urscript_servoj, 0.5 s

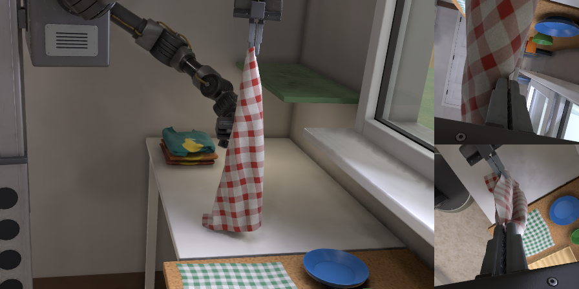R joints 135 37 -123 119 -71 29 -76, 458 -281 1217, 0 0 -100, 88 -47 0, 3. L joints 60 -3 -99 59 -13 26 53, 478 -243 945, -16 -94 -31, 99 -17 0, 2. Torso joints 848. Base. Camera -91 -1375 1386, 38 87 -32, 93 -37 8
servoj([2.3567, 0.6515, -2.1409, 2.0696, -1.2347, 0.5026, -1.3303]) # right
rq_move(249) # right
servoj([1.0501, -0.0608, -1.7293, 1.0374, -0.2196, 0.4545, 0.9331]) # left
rq_move(251) # left
set_torso([0.848])
set_base([0.000, 0.000, 0.0000])

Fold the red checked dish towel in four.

servoj([2.3489, 0.6502, -2.1262, 2.0666, -1.2438, 0.5028, -1.1806]) # right
rq_move(251) # right
servoj([1.0978, 0.0285, -1.7228, 1.1618, -0.2645, 0.4036, 0.9503]) # left
rq_move(254) # left
set_base([0.000, 0.000, -0.0006])
